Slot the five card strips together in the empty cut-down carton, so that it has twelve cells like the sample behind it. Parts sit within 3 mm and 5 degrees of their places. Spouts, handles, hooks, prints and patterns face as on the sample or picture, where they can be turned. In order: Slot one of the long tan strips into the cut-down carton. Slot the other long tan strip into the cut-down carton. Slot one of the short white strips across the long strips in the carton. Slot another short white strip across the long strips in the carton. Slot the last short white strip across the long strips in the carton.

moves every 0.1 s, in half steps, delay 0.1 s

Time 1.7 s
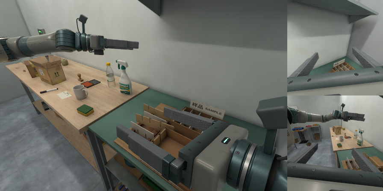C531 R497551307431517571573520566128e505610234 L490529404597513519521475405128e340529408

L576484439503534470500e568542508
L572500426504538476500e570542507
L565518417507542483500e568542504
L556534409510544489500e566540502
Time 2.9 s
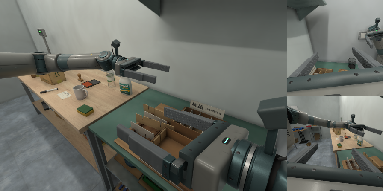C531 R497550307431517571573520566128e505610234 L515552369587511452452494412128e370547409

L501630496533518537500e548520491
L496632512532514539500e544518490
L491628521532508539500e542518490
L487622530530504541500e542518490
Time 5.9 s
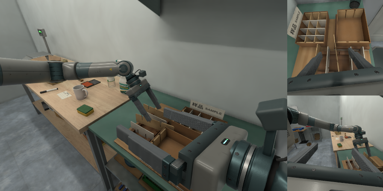C531 R496551307431517571573521566128e505611233 L508610386551581470449500414088e388556404

R462564496487502516500e464522416 L501532494500500500460
R448580496485502520500 L501538494500500500465
R438590495483502522500 L499540494
R429594491480502523500 L499538496
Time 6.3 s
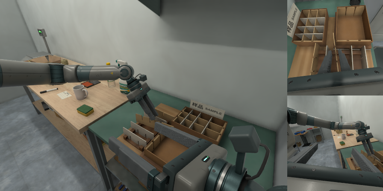C531 R490563307430516570570533563128e500614220 L508616386550581470449500414024e389558403

R425592489480502523500 L499536496
R425582485480502523500 L499532496
R432570484483502520500 L499524496502498500476
R446554486485502516500e428512471 L498514498
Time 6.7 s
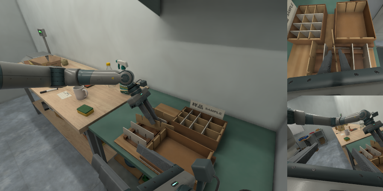C531 R476579305429513569565551557128e478621208 L508623385551581470449500414003e389562402

R459538488490500511500 L498504498
R477522492 L498490500
L496470499
L496436501
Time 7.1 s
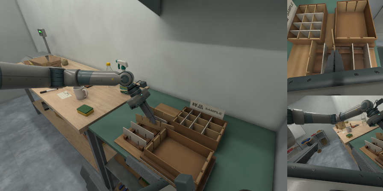C531 R471584304428513569562556554128e471622205 L508622385551581471449500414002e389562402

R498498498500500500500 L496408499500502500500
L506398485
L520406463500506500500
L540434435500508500500
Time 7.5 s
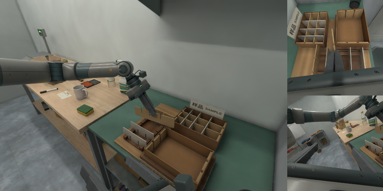C531 R471584304428513569562556554128e470622205 L508608384550581470449500414002e389556404

L558466414500510500500
L568490401500510500500
L570500395500512500500
L570504395500512500500
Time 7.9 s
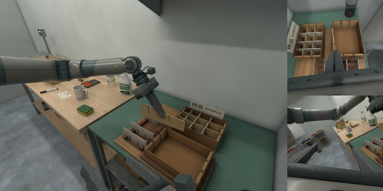C531 R471585304428513569562556554128e470622205 L520602368548581467443500418002e403554401

L568504397500512498500
L566506401500510498500
L560510408500510498500
L545518428
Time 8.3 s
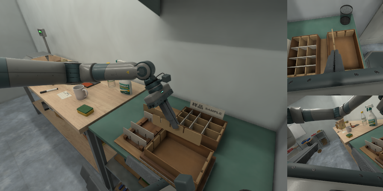C531 R471584304428513569562556554128e470622205 L530604353546581464438500421002e414555396

L529522454500504500500
L513516478
L503508490
hold
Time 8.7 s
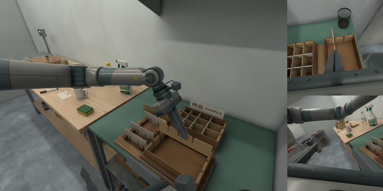C531 R471584304428513569562556554128e470622205 L536607346545581463436500423002e422557391

hold
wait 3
L496498501
R496498499
hold
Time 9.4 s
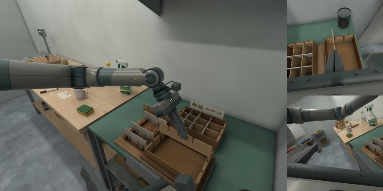C531 R471584304428513569562556554128e470622205 L535607346545581463436500423002e422558391

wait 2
R498498498
L496500499500502498500
L496506499
L496516499
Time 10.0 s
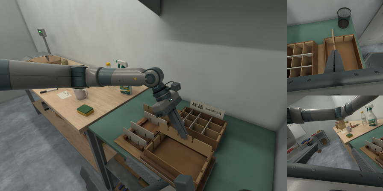C531 R471584304428513569562556554128e470622205 L535607346545581463436500423002e422558391

L496526497
L498536498
L498540498
L498544500
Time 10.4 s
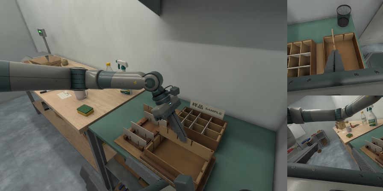C531 R471584304428513569562556554128e470622205 L535612346545581462436500423002e421560390

L498544500
L498544500
L498540500
L498538500
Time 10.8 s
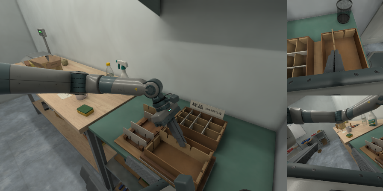C531 R471584304428513569562556554128e470622205 L535620346545581462436501423002e421564388

L498532500
L498522498
L498512500
hold
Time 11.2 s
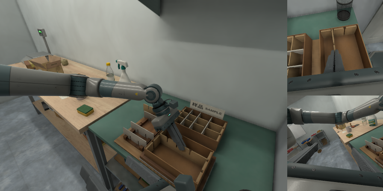C531 R471584304428513569562556554128e470622205 L535626346545581463436501423002e421567387

hold
L496502499498500500515
hold
hold
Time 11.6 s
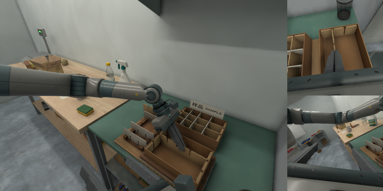C531 R471584303428513569562556554128e470622205 L535626346545581463436500423016e421567387

L498496498
L498494498
L498480498
L498462502500500500507
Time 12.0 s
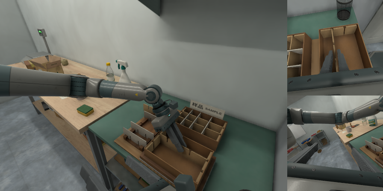C531 R471584304428513569562556554128e470622205 L535626346545581462436500423017e421567387

L494438513
L489424531
L480438564
L472464593
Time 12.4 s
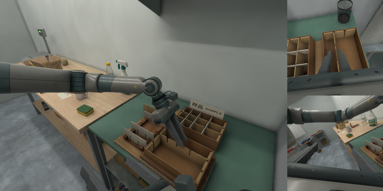C531 R471584303428513569562556554128e470622205 L534616349545581462436500423024e420563389

L465486610
L464496618
L464498620
L464500618
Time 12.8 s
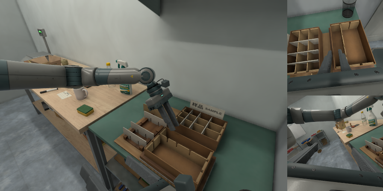C531 R471584304428513569562556554128e470622205 L529614367545581462436500423024e414559395

L464500620
L464502618
L464502620
L464502618
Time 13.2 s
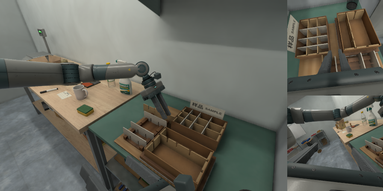C531 R471584304428513569562556554128e470622205 L523614388545581462436500423024e409557398

L465504614
L468510604500498498500
L476518577
L484524550
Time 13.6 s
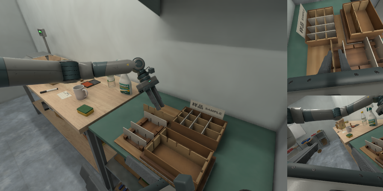C531 R471584304428513569562556554128e470622205 L517616407546580462436500423024e408555399

L492518523
hold
L498502500
hold
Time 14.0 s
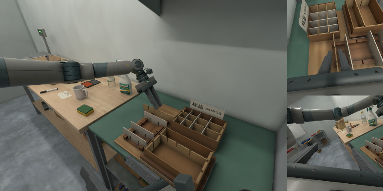C531 R471584304428513569562556554128e470622205 L516619412546580462436500423024e409555399

hold
hold
hold
L501498496
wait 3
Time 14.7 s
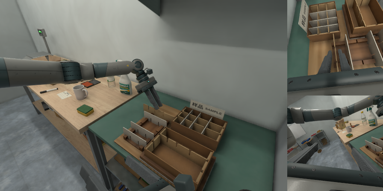C531 R471584304428513569562556554128e470622205 L516619412546580462436500423024e409555399

L498506498
L499516496
L499532496
L499542496
L498540498
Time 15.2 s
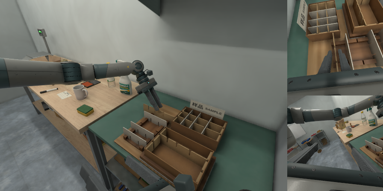C531 R471584304428513569562556554128e470622205 L516621412546580462436500423024e410556398

L498532500
L498518500
hold
hold
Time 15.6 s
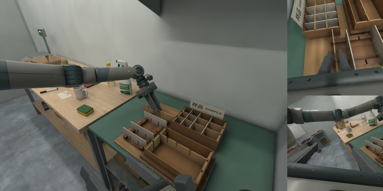C531 R471584304428513569562556554128e470622205 L516628412546580462436500423024e411559396

L499498496502500500476
hold
hold
hold
